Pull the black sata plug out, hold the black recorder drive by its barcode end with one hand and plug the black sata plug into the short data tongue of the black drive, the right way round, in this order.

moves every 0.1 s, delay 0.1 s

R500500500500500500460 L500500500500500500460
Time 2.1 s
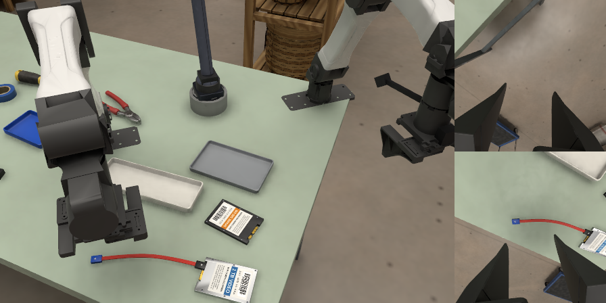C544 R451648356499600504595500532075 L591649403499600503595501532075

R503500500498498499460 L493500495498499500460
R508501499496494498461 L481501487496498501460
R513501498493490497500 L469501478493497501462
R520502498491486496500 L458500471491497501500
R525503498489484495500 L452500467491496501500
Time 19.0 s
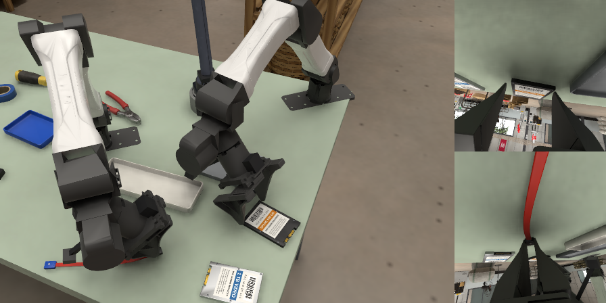C544 R469669356556578526459499591013 L519671379553578466559495580075

L500498499500499500500
L502495500501499500500
L504493500501499501500
L502497501
L501498501500499502500
hold
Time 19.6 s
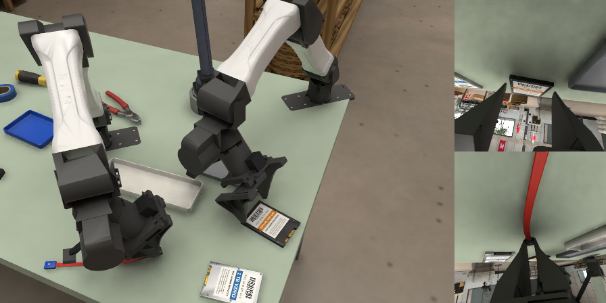C544 R469669356556578526459499591013 L520670380553578468559494581075

L501496500500500501500
hold
hold
L500501499
L500504499
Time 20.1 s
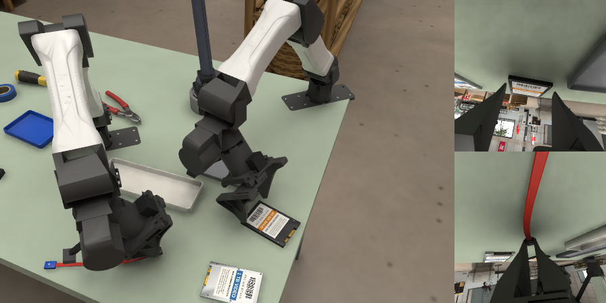C544 R469669356556578526459499591013 L520670380553579468559493581075

L500506499
L501507499
L502506500
hold
hold
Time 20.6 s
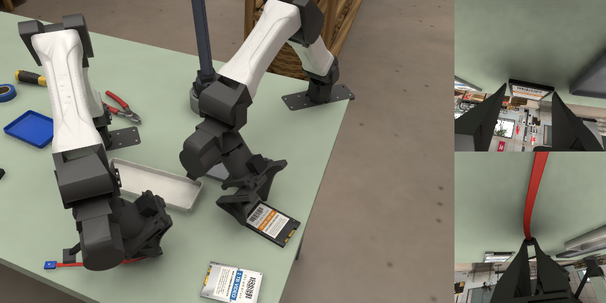C544 R469669356556578526459499591013 L520672380552579467559495581075

L501503500
hold
L501504500
L501506500500500500483
hold
L501505500501499500500
hold
L501504501501500500500
R499501500 L500499500501503500500
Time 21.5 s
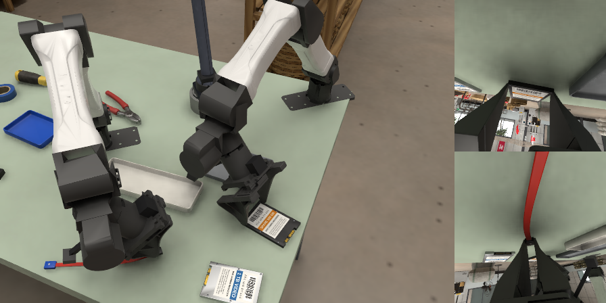C544 R469669356556578526459499591013 L520672380552579467559495581069

L499493499501507500500
R498502501 L499490497500513501500
R497502502 L498487496499518502500
R496502503 L495485495498520502500
R496501503 L494485493497521502500
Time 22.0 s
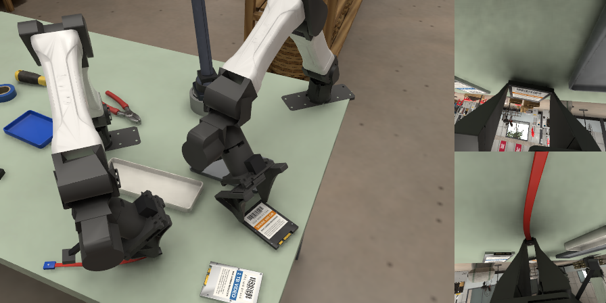C544 R469670356556578526459499591013 L519670379543580458575494566069

R496500502 L493487493498521501500
R496499502499500500500 L493489494498521501500
L493490493498521501500
R497498502 L493490493498522501500
R496499501 L492490493498522501500
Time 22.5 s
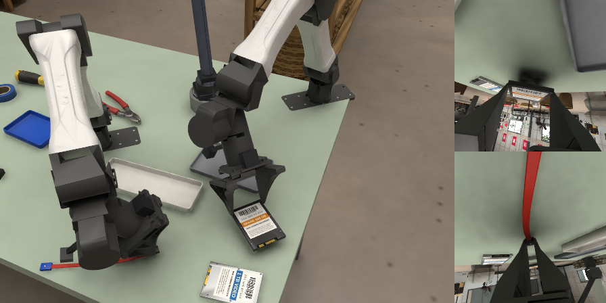C544 R467670357556578526459499591013 L515666377525580445593497537069

R496500502 L491490493498521502500
R496500502 L490491492498521502500
R496499502499500501500 L490492492498521502500
R496499501 L490493492499521502500
R496499501 L490494492499521502500
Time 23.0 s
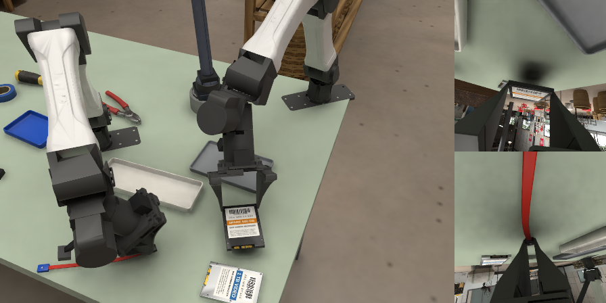C544 R466670358556579526459499591013 L511665374503580441600499504069

L490494492498521502500
R497499500 L490494492498521502500
R497499500 L489494492498521502500
R496499501 L488495492498521502500
R496499501 L488496491498521502500
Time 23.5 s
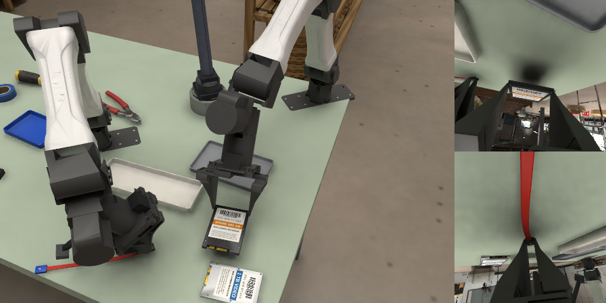C544 R465670359556579526459499591013 L506665373481581444595501470069

R496499501 L488498490499521503500
R497499501 L489500490499521503500
R497499502 L489501491499521502500
R496500503 L490501492499521502500
R496500503499500501500 L491502493499521502500
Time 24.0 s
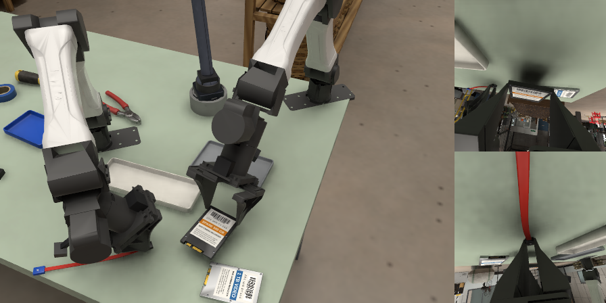C544 R464670360556579526460499591013 L501666370462581455579504439069

L492502493499521502500
R497499502 L492503494499521502500
R497499502 L492504494500521502500
R498499503 L493505495500521501500
L494506496500521501500
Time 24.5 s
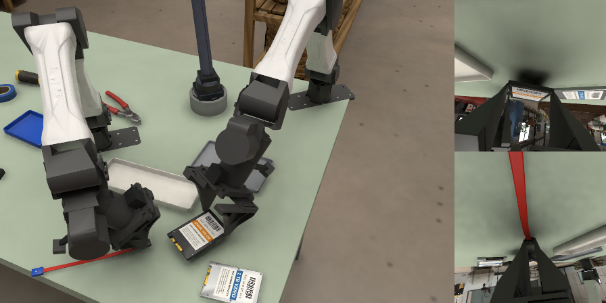C544 R463670361556579526459499591013 L498668369448580472554506416069

R499500501499500501500 L494507497500520501500
R500500501 L495509496500515502500
R500500500 L497513498501510501500
R501499500 L506528507506504496500
L513539516510501492500
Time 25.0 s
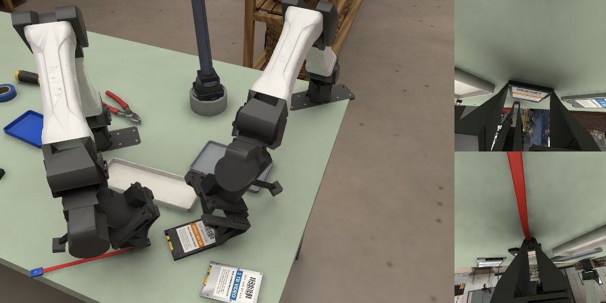C544 R463670362555579525460499591013 L497673369443581485535507406069

L516540519512499491500
L516540520
L515540520
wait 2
R504501501
R508502502499499500500
R512504503500498500500
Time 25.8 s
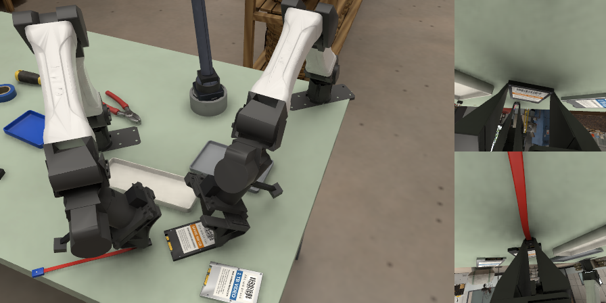C544 R465671362555580525459499591013 L497673368443581485535507406069

R514504503
R513505503
R510504503
hold
hold
